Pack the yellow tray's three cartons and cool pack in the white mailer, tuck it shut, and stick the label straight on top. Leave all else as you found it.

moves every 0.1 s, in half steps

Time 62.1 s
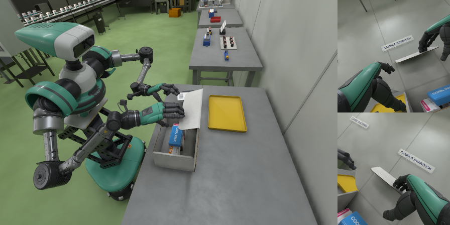C543 R495607360569571516569429516074t515502625i521591625m504592625r487590622l472593608e379635319 L493623408572551453444583502093t515507624i524400625m506399625r490460566l479461560e452608514

R501428469r500501500 L526494575491480514500e481492547
R506432452502504500500t500494499i500506500m500506500r501508500l500505498 L532494568491482514500e480494543
R510450437506508499500t500491499i500508500m500509500r501511500l500507497 L539490558493484513500e484492535
R511476423511514496500t500492500i500507500m500507500 L547486545494488509500e488490526
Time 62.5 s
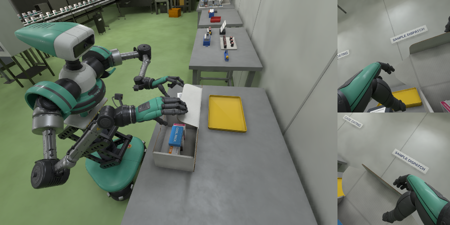C543 R497595349570570515569429511088t515496624i521598625m504599625r488599622l472599605e381628317 L500622421573555459436577490093t515507624i524400625m506399625r490460566l479461560e448607523

R513502411515520495500 L552482534497492505500
R513520403517524496500 L556478527497494505500
R512528400519524496500 L558476525497494503500
R511530402519524496500 L558476525497494503500
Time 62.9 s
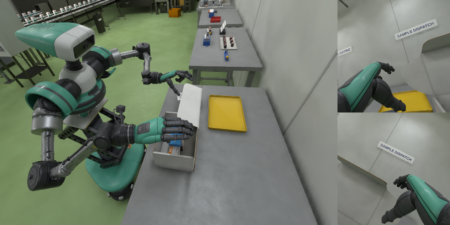C543 R499599328574566513567426490092t515493625i521600625m504600625r488601622l472600605e377630317 L512617427573556461435574485093t515507624i524400625m506399625r490460566l479461560e447605527

R511530402519526496500 L558478525497494503500e497484503
R513530403520526494500 L558476523497494503500
R513530403520526494500 L558476523497496503500
R513530405519526496500 L555480522497496503500
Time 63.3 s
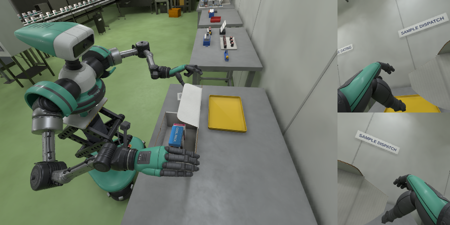C543 R502605308579561508560427468092t515493625i521600625m504600625r488601622l472600605e376634318 L525613432572558462433572482093t515507624i524400625m506399625r490460566l479461560e446602527

R511526410517524498500 L552480524497496503500
R508520426513520497500 L543482518500496502500
R505514448509514498500 L530486513500496502500
R502510472506508499500 L515492507
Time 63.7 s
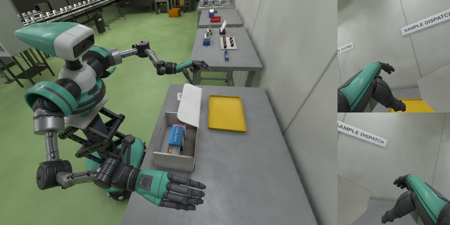C543 R504609293580559504554430454092t515493625i521600625m504600625r488601622l472600605e378636320 L533610435572559464432570479093t515507624i524400625m506399625r490460566l479461560e447601526

R501502488502504498500 L505496503
L502498502
R500498502
hold
